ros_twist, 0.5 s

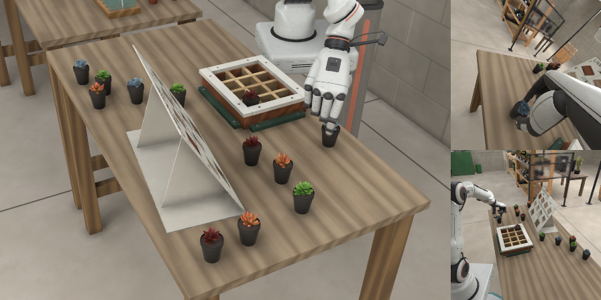R 121 683 71, 0 0 -100, 42 91 0, 26, tips 21 33 176, 21 99 178, 9 62 102, -14 57 90, -30 56 81. Base. Camera 580 1884 914, -11 -79 -60, -99 13 1

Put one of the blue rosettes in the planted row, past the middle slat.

twist: {linear: {x: 0.016, y: -0.017, z: 0.074}, angular: {x: 0.00, y: 0.00, z: 0.00}}
gripper: {position: 0.012}
thumb: {thumb_x: 0.000, thumb_y: 0.000, thumb_z: 0.000}
index: {index_x: 0.000, index_y: -0.002, index_z: -0.001}
middle: {middle_x: 0.000, middle_y: 0.000, middle_z: -0.012}
ring: {ring_x: 0.000, ring_y: 0.003, ring_z: -0.011}
little: {little_x: -0.002, little_y: 0.002, little_z: -0.008}
cmd_vel: {linear: {x: 0.000, y: 0.000}, angular: {z: 0.000}}
